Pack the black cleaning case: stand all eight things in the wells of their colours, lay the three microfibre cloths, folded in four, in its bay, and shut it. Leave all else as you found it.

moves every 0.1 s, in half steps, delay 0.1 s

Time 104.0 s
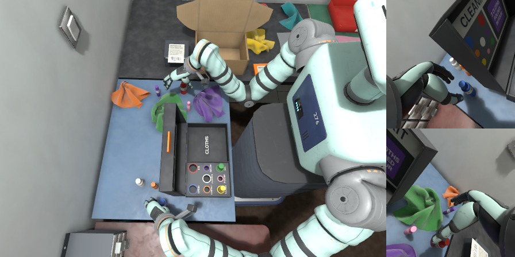C567 R487681368500600500400500500081t513490603i518589604m503590605e559691363 L473693255507599512587500450039t513486605i518435605m503435605e554673211

L502504513
hold
L503502503
hold
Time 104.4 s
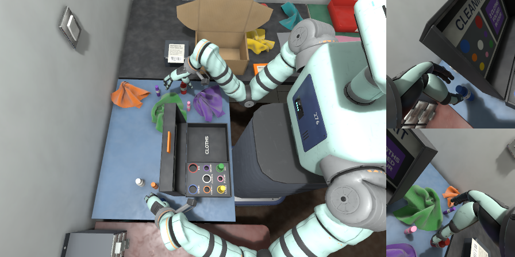C567 R487681368500600500400500500081t513490603i518589604m503590605e559691363 L473694258507599512587500450039t513486605i518435605m503435605e553674213

hold
L501504501
L501506501
L501510501
L500516503
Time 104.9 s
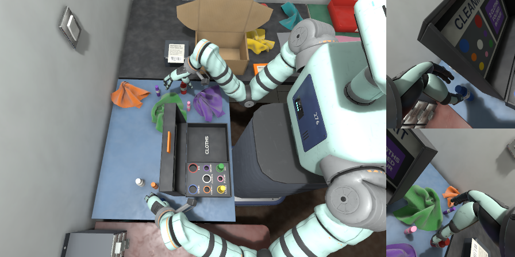C567 R487681368500600500400500500081t513490603i518589604m503590605e559691363 L473694258507599512587500450039t513486605i518435605m503435605e553674213

L500522503
L502526504
L502524504
L500518503
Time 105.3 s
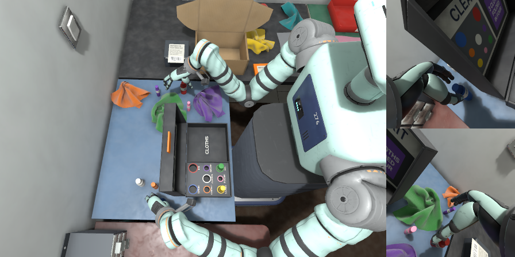C567 R487681368500600500400500500081t513490603i518589604m503590605e559691363 L472699259507599512587500450039t513486605i518435605m503435605e554676214

L501512501
L501506501
hold
L501502501
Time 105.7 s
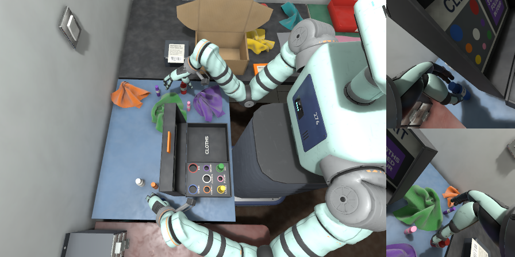C567 R487681368500600500400500500081t513490603i518589604m503590605e559691363 L472702259507599512587500450039t513486605i518435605m503435605e555677215

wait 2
Lt500496500i500502500m500503500
Lt500494500i500505500m500505500
hold
Lt500495500i500504500m500505500
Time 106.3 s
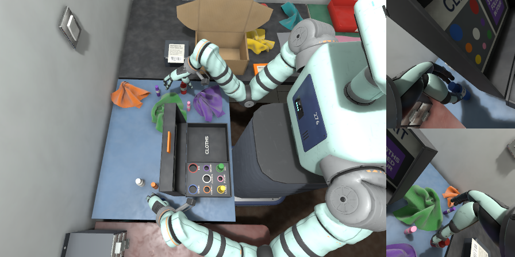C567 R487681368500600500400500500081t513490603i518589604m503590605e559691363 L472702259507599512587500450032t513483605i518438605m504439605e555677215

Lt500495500i500504500m500505500
Li500504500m500505500
Lt500495500i500504500m500505500
Lt500495500i500504500m500505500
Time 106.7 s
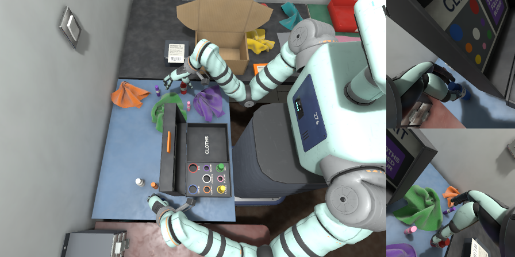C567 R487681368500600500400500500081t513490603i518589604m503590605e559691363 L472702259507599512587500450023t513478605i518442605m504444605e555677215

Lt500495500i500504500m500505500
Lt500497500i500504500m500503500
Lt500500499i500504500m500500499
Li500505500m500500499
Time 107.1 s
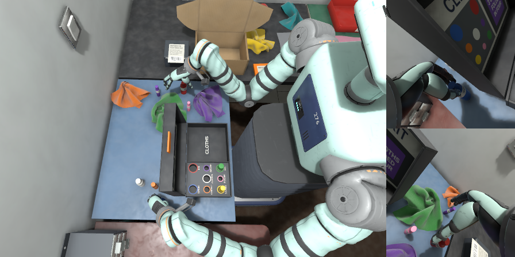C567 R487681368500600500400500500081t513490603i518589604m503590605e559691363 L472702259507599512587500450016t513476605i518447605m503447606e555677215

Lt500497499i500501500m500501499
Lt500490498i500503499m500503500
Lt501485497i499505498m500505499
Lt501488497
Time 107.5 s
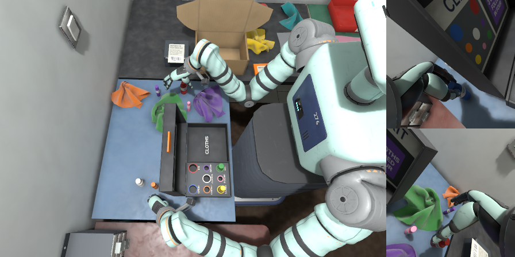C567 R487681368500600500400500500081t513490603i518589604m503590605e559691363 L472702259507599512587500450014t513475604i518449605m503447605e555677215

Lt501488497i499507498m500506498
hold
hold
L501496499
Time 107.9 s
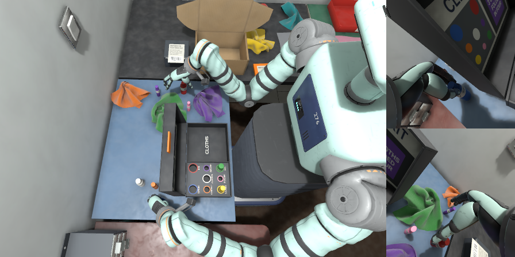C567 R487681368500600500400500500081t513490603i518589604m503590605e559691363 L472702259506599512587500450013t513474605i517449605m503447606e555677215

L501490496
L503478491
L507468484
L518460473e505486477
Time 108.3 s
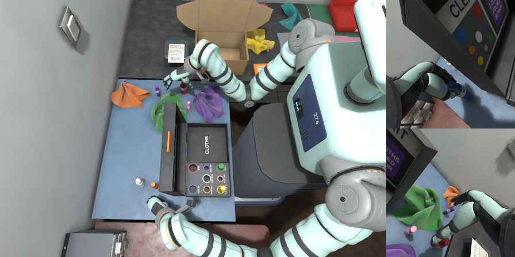C567 R487681368500600500400500500081t513490603i518589604m503590605e559691363 L472698257506599512587500450012t513473605i517449606m503449605e554676214

L529456461
L543458458t501487496i500508497m501505498
L556462462t502485495i500509496
L567474481t502484495i500510496
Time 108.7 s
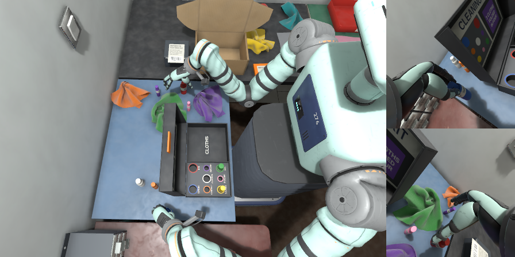C567 R487681368500600500400500500081t513490603i518589604m503590605e559691363 L480688249506599512587501450012t513473605i518449605m503449605e559672206

L578486502m500506497e550498471
L581494517e549504478
L577498529e541502484
L561498550e518504498
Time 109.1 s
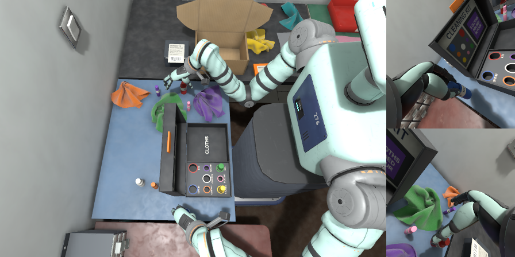C567 R487681368500600500400500500081t513490603i518589604m503590605e559691363 L496685250506599512587501450012t513473605i518449605m503449605e570672199

L543500566e493508513
L526504572e476512522
L513506570e467514526
L497512552
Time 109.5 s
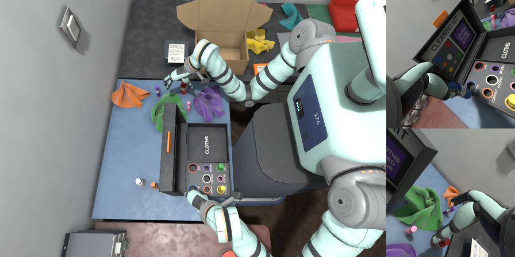C567 R487681368500600500400500500081t513490603i518589604m503590605e559691363 L504685264506599512587500450011t513473605i518449605m503449605e571674201

L485518533
L483520520
L487520510
L496516504
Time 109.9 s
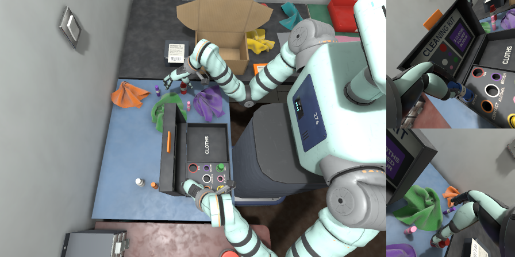C567 R487681368500600500400500500081t513490603i518589604m503590605e559691363 L501689270507599512587500450011t513473605i518449605m503449605e566677207

L501510501
hold
L501502501
hold
hold
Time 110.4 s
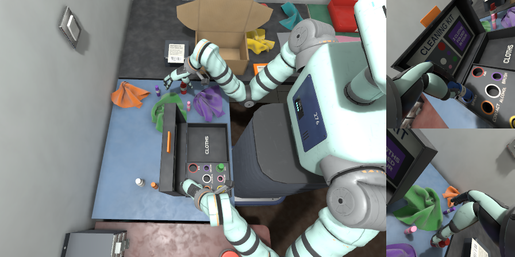C567 R487681368500600500400500500081t513490603i518589604m503590605e559691363 L500691271507599512587500450011t513473605i518449605m503449605e567678208

L503502500497500503500
L504506498496500504500
L504506498494500506500
L504506501494500506500
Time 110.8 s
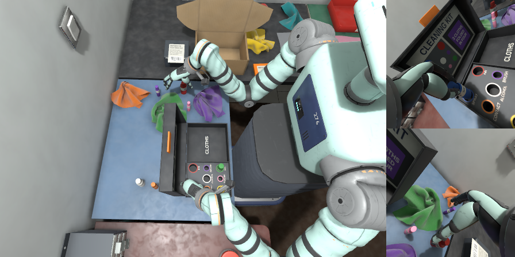C567 R487681368500600500400500500081t513490603i518589604m503590605e559691363 L501692270504599510587501450011t513473605i518449605m503449605e567679208

hold
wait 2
L503502500
L503506500
L503508500
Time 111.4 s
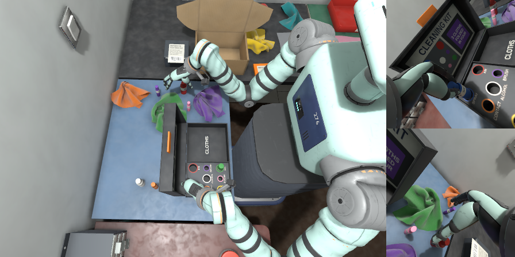C567 R487681368500600500400500500081t513490603i518589604m503590605e559691363 L501692270503600508587502450011t513473605i518449605m503449605e568679208

L501510501
L501514501
L501516501
L503516500
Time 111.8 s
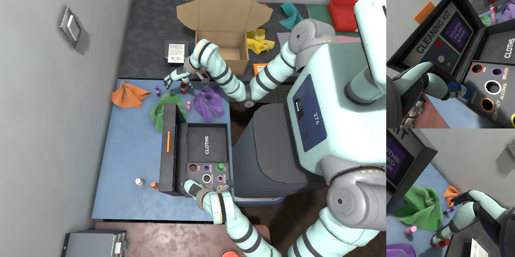C567 R487681368500600500400500500081t513490603i518589604m503590605e559691363 L501694270503600508587502450011t513473605i518449605m503449605e569680209

L503516500
L501516501
L500516500e504508510
L500516500
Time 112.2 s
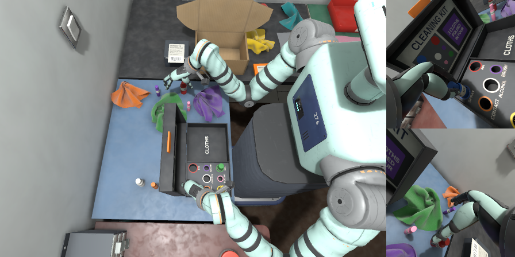C567 R487681368500600500400500500081t513490603i518589604m503590605e559691363 L501698270503600508587502450011t513473605i518449605m503449605e571681209

L501512501
L503508503
L503506500
hold
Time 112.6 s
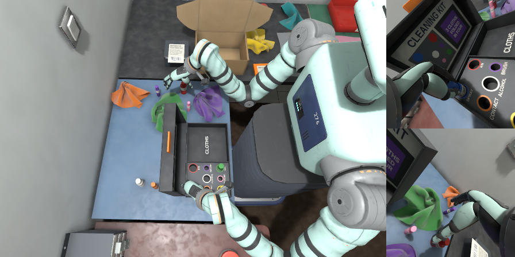C567 R487681368500600500400500500081t513490603i518589604m503590605e559691363 L501700270503600508587502450011t513473605i518449605m503449605e573683211

hold
L501500501
hold
Lt501488496i499508497m501504498
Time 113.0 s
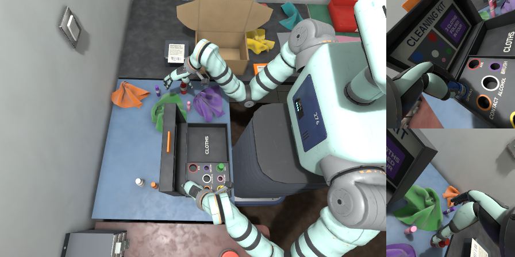C567 R487681368500600500400500500081t513490603i518589604m503590605e559691363 L501701270503600508587502450011t513473605i518449605m503449605e573683211

Lt500496499i500503499m500501499
Lt500501500i500499500m500499500
Lt500501500i500498500m500499500
Lt500502500i500498500m500498500
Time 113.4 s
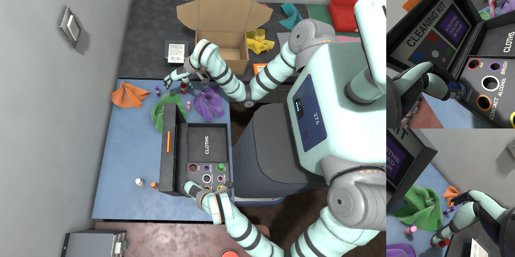C567 R487681368500600500400500500081t513490603i518589604m503590605e559691363 L501701270503600508587502450013t513474605i518449605m503449604e573683211

Lt500502500i500498500m500498500
Lt500506500i500495500m500494500
Lt500510499i500490500m500490500
hold
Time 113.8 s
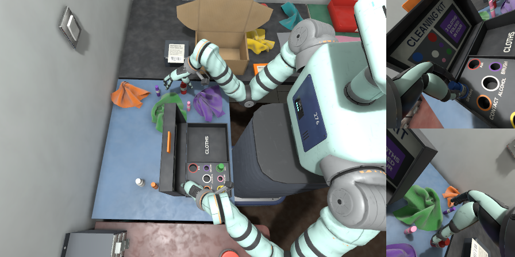C567 R487681368500600500400500500081t513490603i518589604m503590605e559691363 L501701270503600508587502450022t513478605i518444605m503444605e573683211

Lt500505499
Lt500502500i499498500
hold
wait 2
L501496501
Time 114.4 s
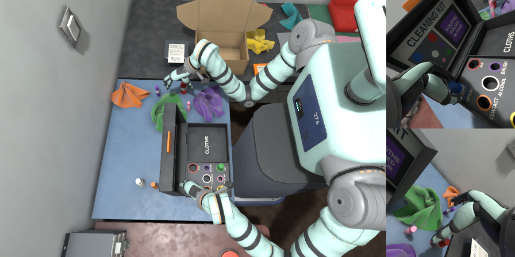C567 R487681368500600500400500500081t513490603i518589604m503590605e559691363 L501701270503600508587502450036t513485604i518437605m503437605e573683211

L501488501
L504478498
L508470494
L515464478499502499500
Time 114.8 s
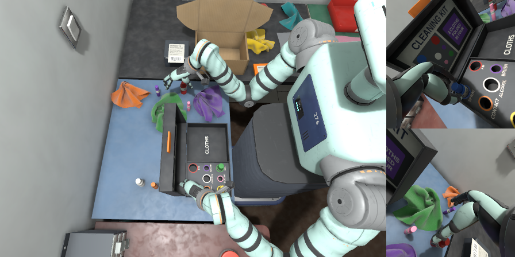C567 R487681368500600500400500500081t513490603i518589604m503590605e559691363 L501697270502600508587502450036t513485604i517437605m503437605e571682209

L520464461497504500500
L513474443494510503500e517470459
L498486429493518504500e520468461
L484494430493524504500e511468466
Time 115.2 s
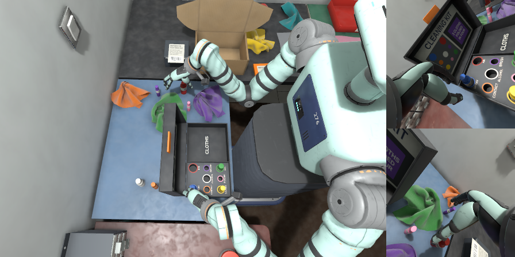C567 R487681368500600500400500500081t513490603i518589604m503590605e559691363 L504690259501600505583502445036t513485604i517437605m503437605e573676202

L476498438492526503500e498472476
L466500457493528502500
L460500475496530502500
L459502488499532501500
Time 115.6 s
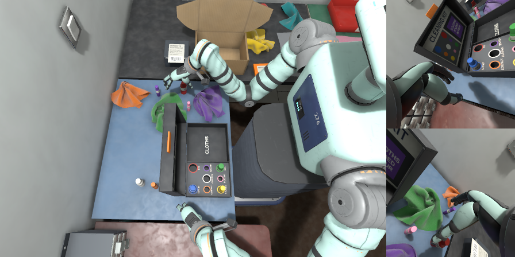C567 R487681368500600500400500500081t513490603i518589604m503590605e559691363 L497689247500600500570500428036t513485604i517437605m503437605e574670197

L457502492499532501500
L457502492499532501500
L457504492500532500500
L456504494500532500500
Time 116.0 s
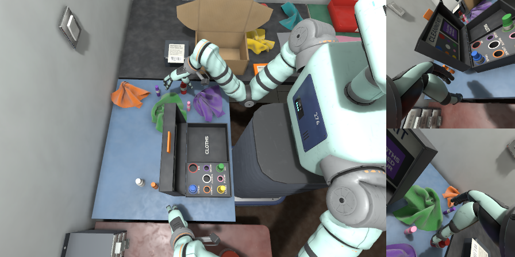C567 R487681368500600500400500500081t513490603i518589604m503590605e559691363 L487689244500600500550500413036t513485604i517437605m503437605e563667198

L455502495499530501500e443488528
L453504505499530501500
L452506515499532501500
L450506521499532501500
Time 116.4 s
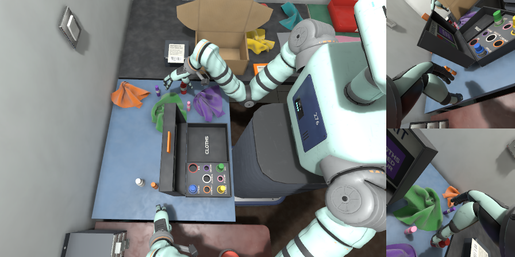C567 R487681368500600500400500500081t513490603i518589604m503590605e559691363 L476691244500600500527500404036t513485604i517437605m503437605e551664204

L451508528499530501500
L457508536499528501500
L467506543499522501500
L483504553499512501500
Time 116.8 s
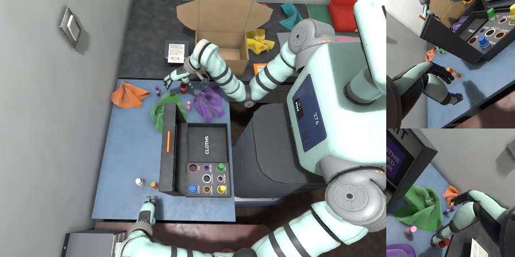C567 R487681368500600500400500500081t513490603i518589604m503590605e559691363 L467692250500600500506500400036t513485604i517437605m503437605e536659216

L496504560
L501504565
L503504564
L503504558
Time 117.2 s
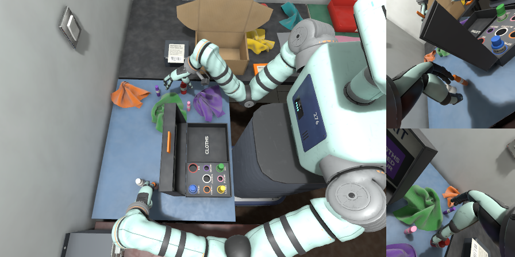C567 R487681368500600500400500500081t513490603i518589604m503590605e559691363 L464693264500600500500500400036t513485604i517437605m503437605e531659224

L503502549
L502502535
L503502523
hold
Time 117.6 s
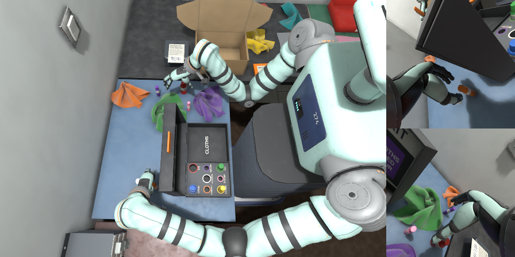C567 R487681368500600500400500500081t513490603i518589604m503590605e559691363 L464693274500600500500500400036t513485604i517437605m503437605e530660228

hold
hold
hold
L501504501
L501508501
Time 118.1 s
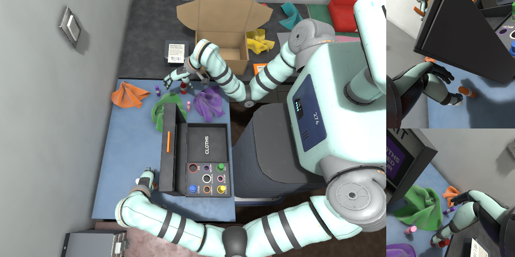C567 R487681368500600500400500500081t513490603i518589604m503590605e559691363 L464693274500600500501500400036t513485604i517437605m503437605e530660229

L501514501
L501522501
L503528503
L503530503
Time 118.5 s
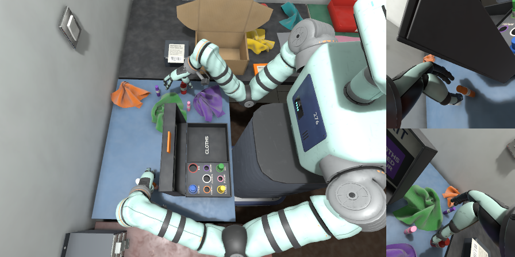C567 R487681368500600500400500500081t513490603i518589604m503590605e559691363 L464697274500600500501500400036t513485604i517437605m503437605e530661230

L503526500
L503522500
L501516501
L501510501
